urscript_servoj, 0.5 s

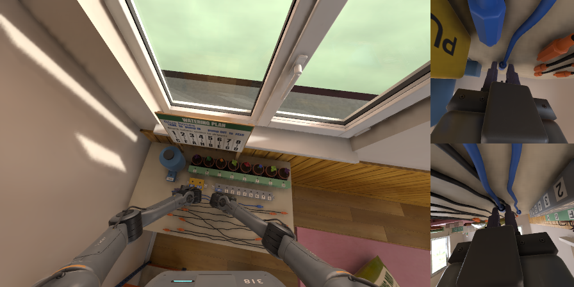R joints 10 1 -63 46 -13 -96 -2, 209 -153 24, -21 -70 -68, 96 -28 0, 15. L joints 20 16 -83 55 -12 -85 -18, 309 260 21, 16 71 -68, -98 22 0, 23. Torso joints 769. Base. Head 0 66. Camera 219 0 1019, 41 0 -91, 0 -100 0
servoj([0.1772, 0.0140, -1.1035, 0.8047, -0.2205, -1.6785, -0.0324]) # right
rq_move(213) # right
servoj([0.3445, 0.2866, -1.4402, 0.9630, -0.2060, -1.4787, -0.3080]) # left
rq_move(193) # left
set_torso([0.769])
set_base([0.000, 0.000, 0.0000])
set_head([0.0004, 1.1535])

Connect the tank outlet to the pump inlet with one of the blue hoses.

servoj([0.1629, 0.0362, -1.0904, 0.8581, -0.2235, -1.6881, -0.0282]) # right
rq_move(254) # right
servoj([0.3383, 0.3097, -1.4295, 1.0051, -0.2048, -1.4829, -0.3005]) # left
rq_move(255) # left
